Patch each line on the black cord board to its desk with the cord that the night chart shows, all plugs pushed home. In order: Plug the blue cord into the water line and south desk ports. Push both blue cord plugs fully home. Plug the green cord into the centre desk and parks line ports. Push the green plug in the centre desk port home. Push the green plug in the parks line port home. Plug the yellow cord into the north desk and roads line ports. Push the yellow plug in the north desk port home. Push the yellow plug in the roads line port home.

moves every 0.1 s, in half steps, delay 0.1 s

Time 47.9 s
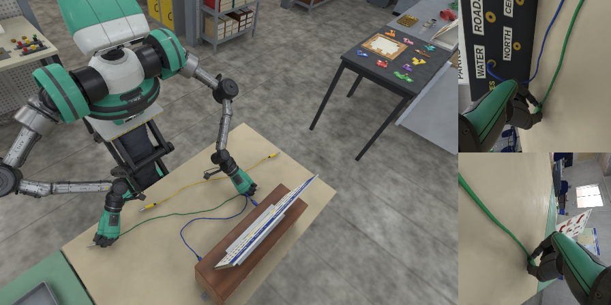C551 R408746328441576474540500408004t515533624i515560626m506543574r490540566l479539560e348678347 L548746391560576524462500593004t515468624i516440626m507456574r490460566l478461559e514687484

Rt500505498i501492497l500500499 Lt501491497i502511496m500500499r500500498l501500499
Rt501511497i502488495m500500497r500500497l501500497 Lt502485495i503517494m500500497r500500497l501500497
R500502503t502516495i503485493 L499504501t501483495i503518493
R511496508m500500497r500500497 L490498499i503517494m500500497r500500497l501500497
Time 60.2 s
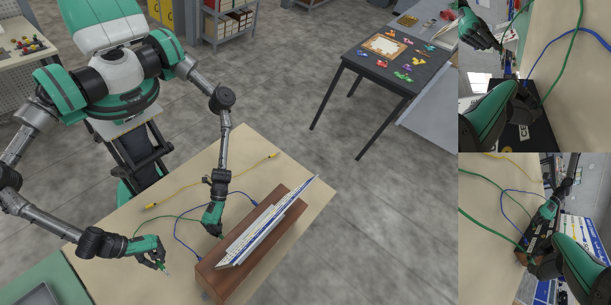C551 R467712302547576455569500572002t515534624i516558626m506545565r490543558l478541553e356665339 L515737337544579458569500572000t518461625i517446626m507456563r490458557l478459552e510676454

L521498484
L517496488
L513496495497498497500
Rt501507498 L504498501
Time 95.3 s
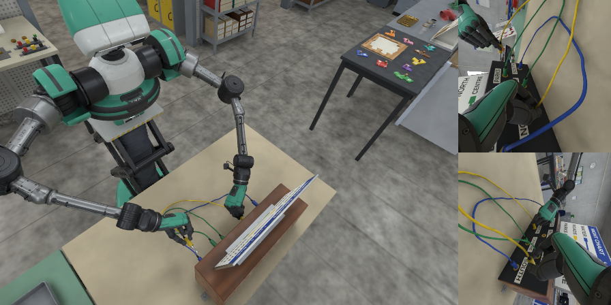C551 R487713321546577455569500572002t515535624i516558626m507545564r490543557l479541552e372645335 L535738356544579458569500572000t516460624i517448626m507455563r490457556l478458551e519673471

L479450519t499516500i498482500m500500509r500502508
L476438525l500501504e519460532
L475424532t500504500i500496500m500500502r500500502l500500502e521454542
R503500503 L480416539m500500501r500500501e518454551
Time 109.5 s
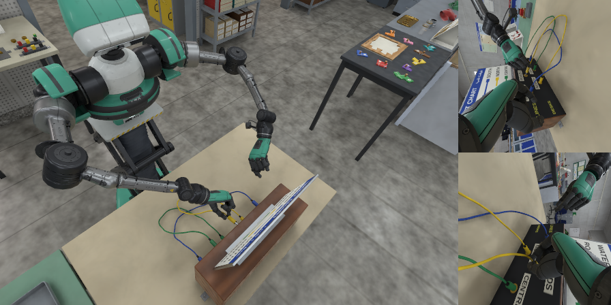C551 R520721348543578455572501569000t515537625i516556626m506544574r490540566l478539559e409646343 L557713394546577455570500572019t515477624i515429626m507456574r490460566l479461559e522661506

R506488500t500507498i501493498m500500499r500501500
R510488496t501512496i502488496m500500497r500501498l501501498
R513494490t501514495i502486495r500500497
R514498486m500500497r500500497l501501497
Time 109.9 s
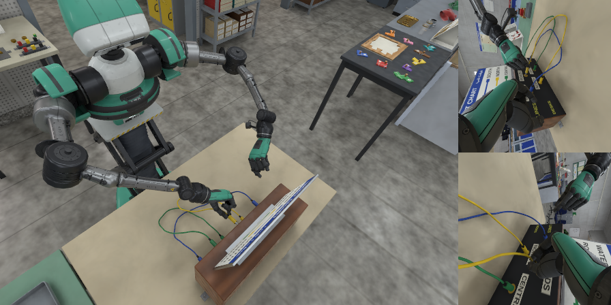C551 R521719348543578455572500569000t515538625i516554626m506544573r490540565l479539559e409645343 L557713394546577455570500572019t515477624i515429626m507456574r490460566l479461559e522661506

R512500484m500500497r500500497
R512500484m500500497r500500497l500500498
R512498484m500500497r500500497l500500498
hold
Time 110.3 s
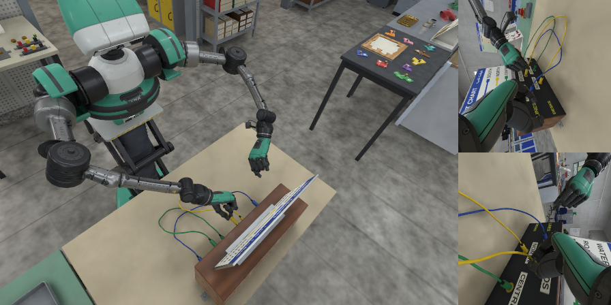C551 R523719346543578455572501569000t516539624i516553626m506544569r490540562l479540556e410646344 L557713394546577455570500572019t515477624i515429626m507456574r490460566l479461559e522661506

Rm500500497r500501497l500501498
hold
Rm500500497r500501497l500501498
hold
R508496486
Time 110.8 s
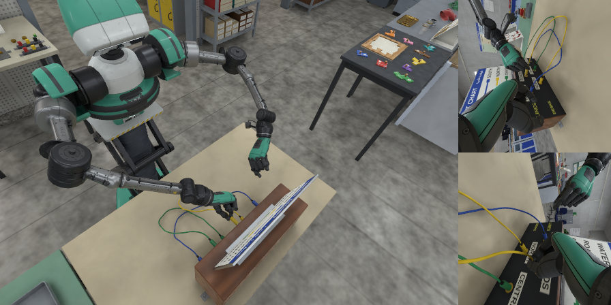C551 R524720346543579455572500570000t517539624i517552625m507544565r490541557l478541552e411647344 L557713394546577455570500572019t515477624i515429626m507456574r490460566l479461559e522661506

R514496480i502490496m500501498r500501499l500501499
R518496476
R521496473
R519496474
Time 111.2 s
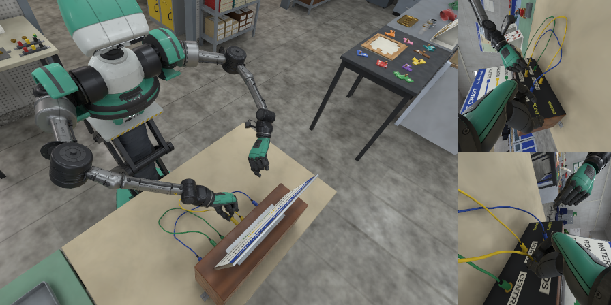C551 R524720345543579455572501570000t518539624i518551625m507545563r490542556l478542551e411648344 L557712394546576455570500572019t515477624i515429626m507456574r490460566l479461559e522661506

hold
R505496489
R496494499e499482499
R494496503e499478499
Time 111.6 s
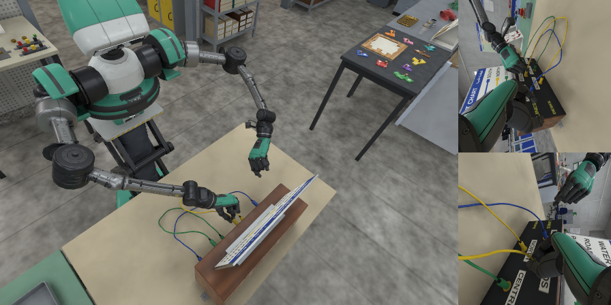C551 R526720344543579455572501570000t518539624i518551625m507545562r490542556l478542551e412650345 L557713394546577455570500572019t515477624i515429626m507456574r490460566l479461559e522661506

Re500484500
R497496503
hold
hold
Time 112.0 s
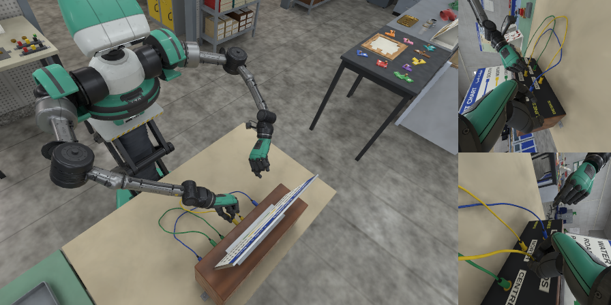C551 R525720344543578455572501569000t517540624i517552625m507545562r490542556l478542551e412647344 L557713394546577455570500572019t515477624i515429626m507456574r490460566l479461559e522661506

hold
R496494504r499501500
R493492507t499504498i500497498m500500502r500500501l501499501 L496498502
R489482512t499492500i499509500m500499507r500499506l501499503 L496498504
R483470517t499484500i498517500m500500507l501498504 L494496506
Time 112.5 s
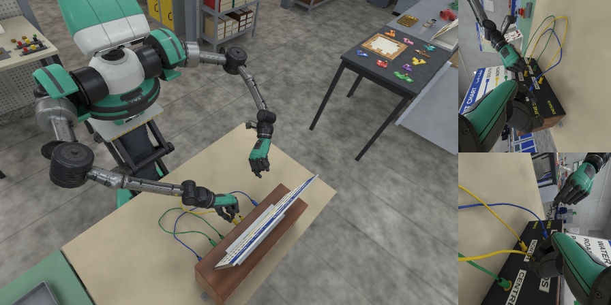C551 R525720344543578455572501569000t516540624i517552625m507545562r490542556l478542551e412647344 L557713394546577455570500572019t515477624i515429626m507456574r490460566l479461559e522661506

R471456527t499484500i498517500m500499509r500499504l501498506 L493492507
R455460532r500500502 L493488507
R433466521500502500500i500504500r500500502l500499504 L492480509
R411474500501506501500t500499500 L490474510
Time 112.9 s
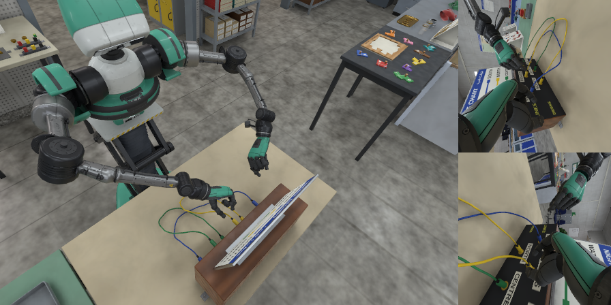C551 R520712349543578455572500569018t515524624i515570625m507544573r490541562l479539558e407640343 L556712395546577455570500572019t515477624i515429626m507456574r490460566l479461559e521660508

R396478475500508500500r500500502 L485470513
R393480461500510500500r500500502e395490477 L476472519
R393482453500510500500 L470476532e489480537
R394484451500510503500r500499501 L467482540500496500500
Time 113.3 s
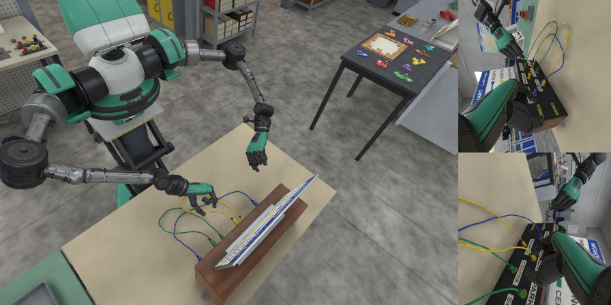C551 R501707346542577452575500566019t515523624i515571625m507543574r490541565l479539560e387638337 L553706397546576455569500572019t515477624i515429626m507456574r490460566l479461559e521658512

R396482450499510501500 L473480549500490500500
R396484453499510501500e386514509 L477484553501484501500
R396482450500510500500e380528518 L483482553500480500500
R396484450501510501500e379536525 L487484551500478500500
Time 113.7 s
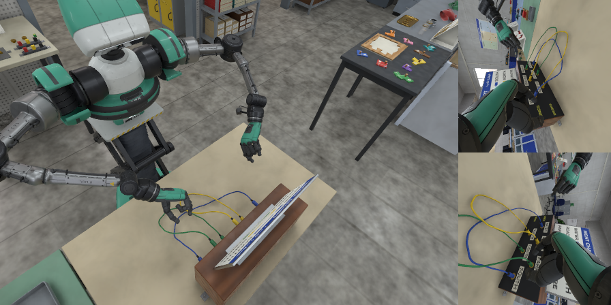C551 R480704336539577449579500561019t515523624i515571625m507543574r490540566l479539560e365637336 L548703407549576458565500576019t515477624i515429626m507456574r490460566l479461559e517654522

R396482450499510501500 L490486545500480500500
R399486453499510501500 L492490540501482501500
R417486459499508501500 L496490530501488501500
R440490470501506501500 L498492520500492500500
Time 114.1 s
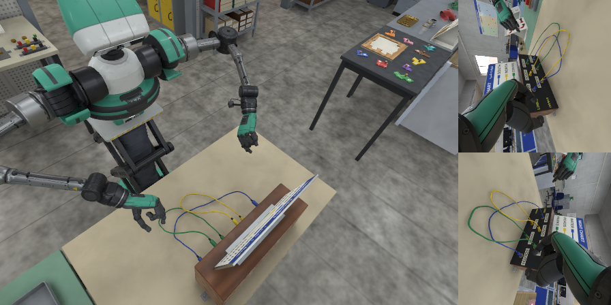C551 R459700326536576446583500555019t515523624i515571625m507543574r490540566l479539560e342644343 L545700416555576465554500584019t515477624i515429626m507456574r490460566l479461559e511650531

R469496484 L499496510500496500500
R487500493
hold
hold
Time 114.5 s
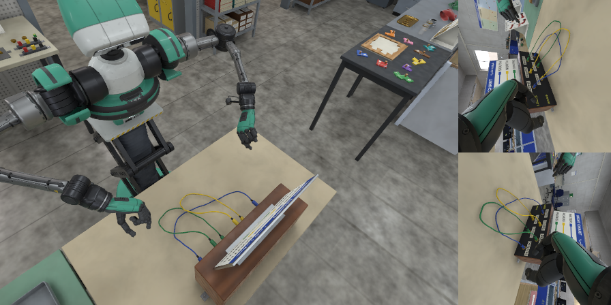C551 R451699323534577446585500553019t515523624i515571625m507543574r490540566l479539560e334647347 L545699419556576468550500587019t515477624i515429626m507456574r490460566l479461559e509649534

hold
hold
hold
hold
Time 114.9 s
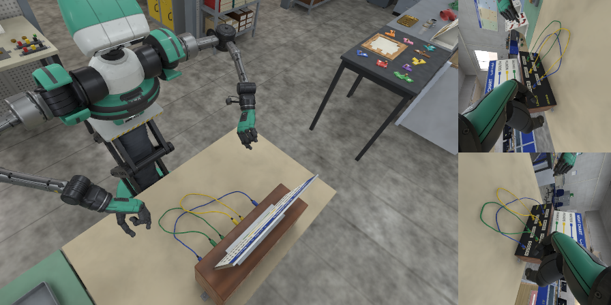C551 R451699322534577446585500553019t515523624i515571625m507543574r490540566l479539560e334647347 L545699419556576468550500586019t515477624i515429626m507456574r490460566l479461559e509649534

hold
hold
hold
hold
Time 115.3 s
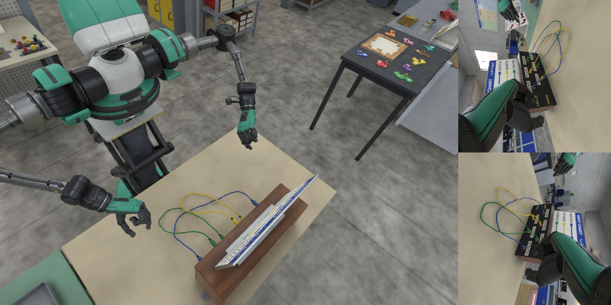C551 R451699322534577446585500553019t515523624i515571625m507543574r490540566l479539560e334647347 L545699419556576468550500586019t515477624i515429626m507456574r490460566l479461559e509649534

done
